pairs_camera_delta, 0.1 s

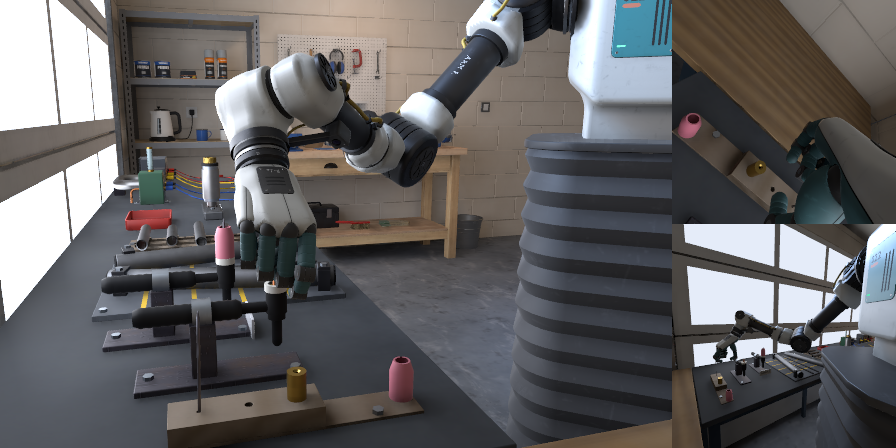R -54 76 578, -7 98 19, 39 20 -90, 21, tips 17 22 106, 17 72 107, 7 44 74, -10 40 66, -22 39 59. Base. Camera 320, 0 -98 -20

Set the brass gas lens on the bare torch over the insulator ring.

position x=+11 y=+35 z=-24 rotation rx=+0.6 ry=-5.2 rz=-4.2 grip=+1 index index_x=+0 index_y=+0 index_z=+0 middle middle_x=+0 middle_y=+0 middle_z=+0 ring ring_x=+0 ring_y=+0 ring_z=+0 little little_x=+0 little_y=+0 little_z=+0 | base forward=+0 left=+0 turn_left=+0.0
